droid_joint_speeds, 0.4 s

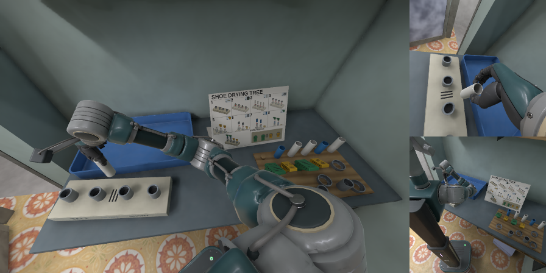R joints 53 12 -45 107 34 -98 38, 539 69 1062, -4 7 -100, 93 37 -1, 24, tips 16 25 124, 24 64 125, 6 65 125, -10 43 56, -22 42 51. Torso joints 756. Base. Head -37 48. Camera 117 -49 1475, 53 -40 -75, -60 -80 0

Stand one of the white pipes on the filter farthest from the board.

[0.53, -0.44, -0.53, -0.75, 0.04, 0.30, 0.25, 0.90, 0.000, 0.000, 0.000, 0.000, 0.000, 0.000, 0.000, 0.000, 0.000, 0.000, 0.000, 0.000, 0.000, 0.000, 0.000, -0.004, 0.000, 0.000, 0.000, 0.00, 0.00]
